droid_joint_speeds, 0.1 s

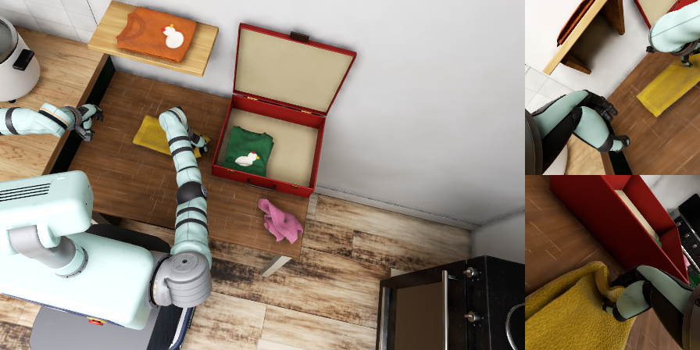R joints 62 -4 -21 41 47 -131 167, 563 -73 815, 0 19 -98, 1 -98 -19, 9, tips 14 33 100, 17 53 103, 3 57 103. L joints 65 72 -51 132 87 -101 105, 448 203 1033, 1 0 -100, -100 0 -1, 39, tips 12 -14 104, 18 -65 105, 3 -65 105. Torso joints 270. Base. Camera -6 -322 2036, 40 -2 -92, 23 -97 12

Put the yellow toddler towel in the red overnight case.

[-0.07, -0.01, 0.05, 0.16, 0.02, -0.08, 0.04, 0.69, 0.001, -0.071, 0.020, 0.003, 0.041, 0.011, -0.001, 0.019, 0.011, 0.00, 0.01, 0.00, 0.00, 0.00, 0.01, 0.00, 0.52, 0.000, 0.000, 0.000, 0.000, 0.000, 0.000, 0.000, 0.000, 0.000, 0.000, 0.000, 0.000, 0.00]
